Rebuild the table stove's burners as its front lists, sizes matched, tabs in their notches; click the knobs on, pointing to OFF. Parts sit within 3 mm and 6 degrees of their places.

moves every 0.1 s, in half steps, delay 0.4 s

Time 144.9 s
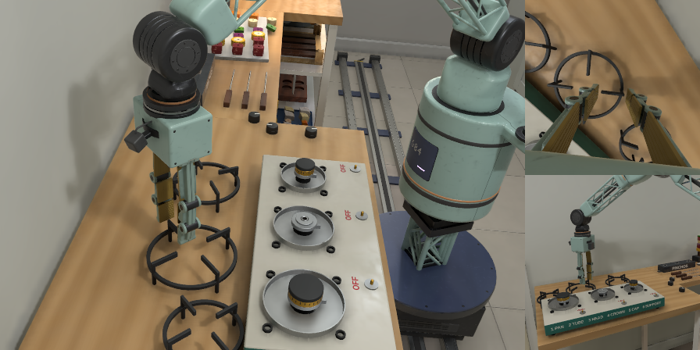C536 R472669442500600500437500578059e554530508

R500500502500500500491
hold
R500500500
hold
hold
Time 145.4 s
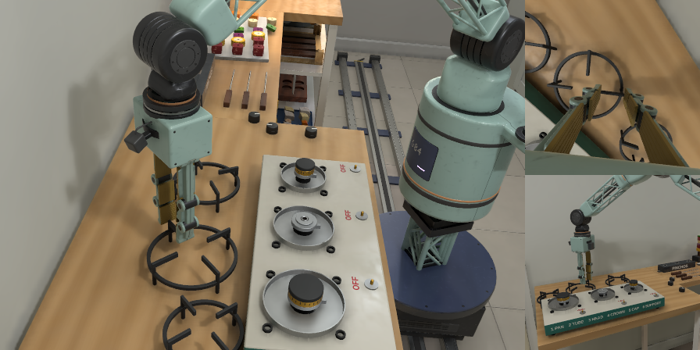C536 R472669442500600500437500578051e554530508

R500484500
R500466500
R504440498
R510424492500498500500
R527406481
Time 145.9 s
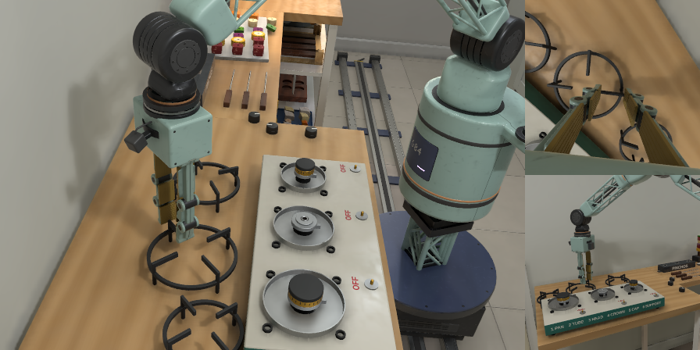C536 R472669442500600500437500578051e554530508

R546404468502498498500
R568418453502498498500
R587440440500496498500
R599466433
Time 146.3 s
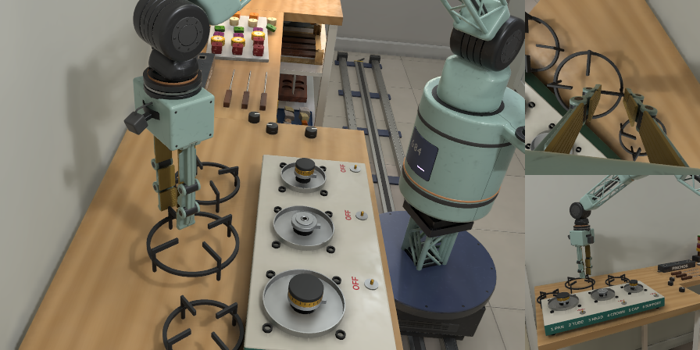C536 R473658441500600499437500578051e557526510

R603486429500498498500
R603502429500498498500
R599512433500496498500
R589522440
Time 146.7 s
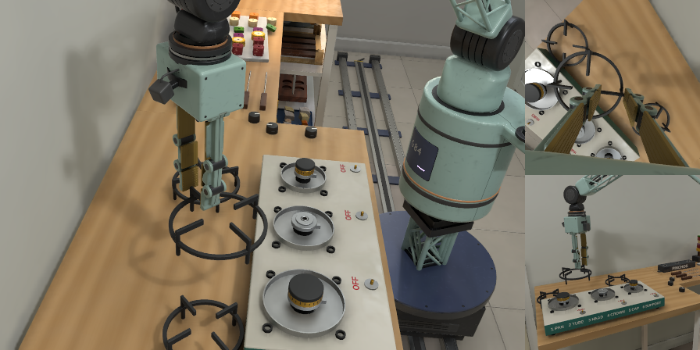C536 R486641432499600500435500576051e568517509

R572534449498498496500
R548542466
R525546483
R510540494
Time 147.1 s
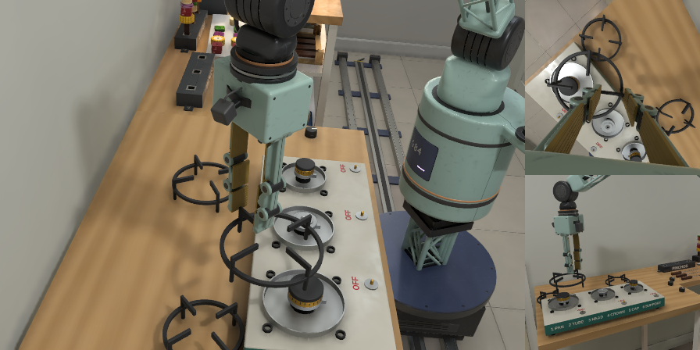C536 R508640417498600501434498575051e581514501

R502528500
R500510500
R498502500498498500500
hold
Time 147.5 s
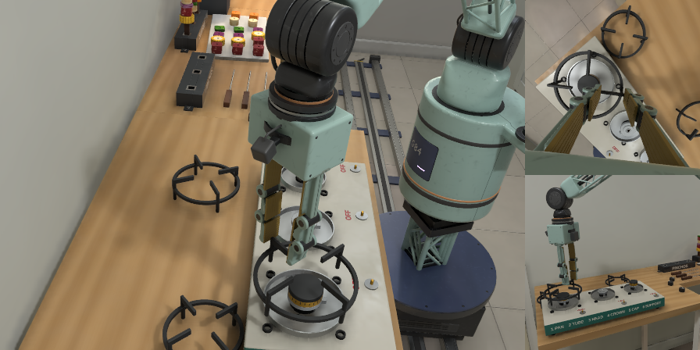C536 R520648409499600501433499575051e585516495

hold
R502500500
R502502500
R500504500500502500500
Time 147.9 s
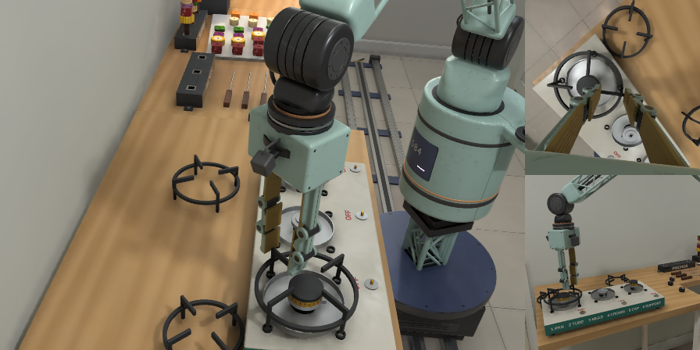C536 R520652409500600500433500574051e584517495

R500506500
R500508500
R500508500
R500508500
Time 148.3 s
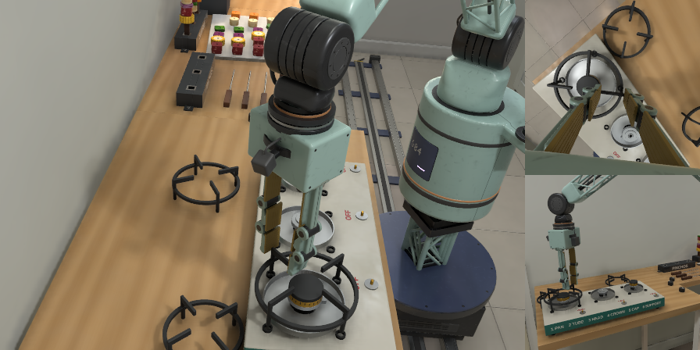C536 R520652409500600500433500574051e584517495

hold
hold
hold
hold
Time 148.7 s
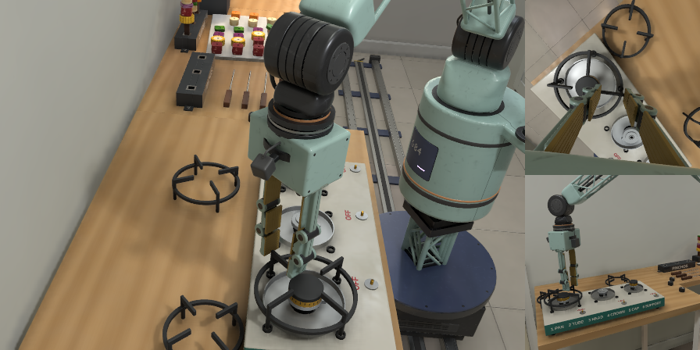C536 R520654409500600500433500575051e584518494

R500500500500500500511
hold
hold
hold
hold
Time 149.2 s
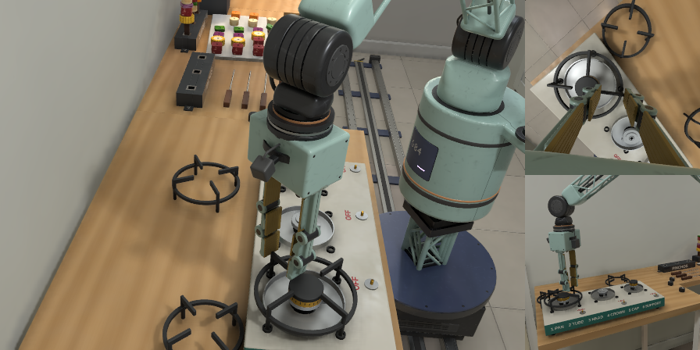C536 R520654409500600500433500575051e583518494

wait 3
R500484500
R496470498500500500489
R476464493
R451472484
